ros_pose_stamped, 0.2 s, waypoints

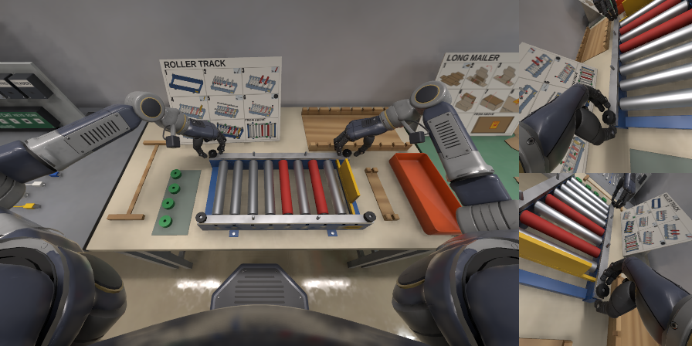R 509 -303 89, -1 0 -100, 22 97 0, 39, tips 15 19 124, 24 73 126, 6 73 125, -10 41 66, -22 39 60. L 508 162 89, 0 1 -100, -46 89 1, 38, tips 16 -21 124, 23 -73 126, 6 -74 126, -10 -40 64, -21 -39 58. Base. Head 0 56. Camera 105 0 563, 56 0 -83, 0 -100 0
right_pose: {position: {x: 0.5089, y: -0.3028, z: 0.0889}, orientation: {x: -0.113, y: -0.994, z: 0.001, w: 0.002}}
right_gripper: {position: 0.0390}
right_thumb: {thumb_x: 0.0148, thumb_y: 0.0193, thumb_z: 0.1244}
right_index: {index_x: 0.0240, index_y: 0.0732, index_z: 0.1256}
right_middle: {middle_x: 0.0065, middle_y: 0.0733, middle_z: 0.1251}
right_ring: {ring_x: -0.0101, ring_y: 0.0407, ring_z: 0.0655}
right_little: {little_x: -0.0216, little_y: 0.0389, little_z: 0.0595}
left_pose: {position: {x: 0.5083, y: 0.1621, z: 0.0888}, orientation: {x: 0.235, y: -0.972, z: -0.003, w: 0.000}}
left_gripper: {position: 0.0379}
left_thumb: {thumb_x: 0.0157, thumb_y: -0.0206, thumb_z: 0.1239}
left_index: {index_x: 0.0235, index_y: -0.0732, index_z: 0.1258}
left_middle: {middle_x: 0.0059, middle_y: -0.0738, middle_z: 0.1256}
left_ring: {ring_x: -0.0096, ring_y: -0.0401, ring_z: 0.0639}
left_little: {little_x: -0.0213, little_y: -0.0389, little_z: 0.0581}
base: {forward: 0.0000, left: 0.0000, turn_left: 0.000}
head: {pan: 0.001, tilt: 0.979}

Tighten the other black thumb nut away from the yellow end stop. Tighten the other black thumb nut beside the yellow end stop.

right_pose: {position: {x: 0.5091, y: -0.3030, z: 0.0892}, orientation: {x: 0.031, y: -1.000, z: 0.001, w: -0.002}}
right_gripper: {position: 0.0384}
right_thumb: {thumb_x: 0.0151, thumb_y: 0.0199, thumb_z: 0.1243}
right_index: {index_x: 0.0240, index_y: 0.0728, index_z: 0.1251}
right_ring: {ring_x: -0.0102, ring_y: 0.0407, ring_z: 0.0652}
right_little: {little_x: -0.0213, little_y: 0.0398, little_z: 0.0594}
left_pose: {position: {x: 0.5075, y: 0.1608, z: 0.0892}, orientation: {x: 0.372, y: -0.928, z: 0.002, w: -0.002}}
left_thumb: {thumb_x: 0.0152, thumb_y: -0.0203, thumb_z: 0.1239}
left_index: {index_x: 0.0234, index_y: -0.0731, index_z: 0.1259}
left_middle: {middle_x: 0.0059, middle_y: -0.0737, middle_z: 0.1256}
left_ring: {ring_x: -0.0096, ring_y: -0.0400, ring_z: 0.0650}
left_little: {little_x: -0.0209, little_y: -0.0395, little_z: 0.0593}
base: {forward: 0.0000, left: -0.0001, turn_left: 0.000}
head: {pan: 0.002, tilt: 0.978}
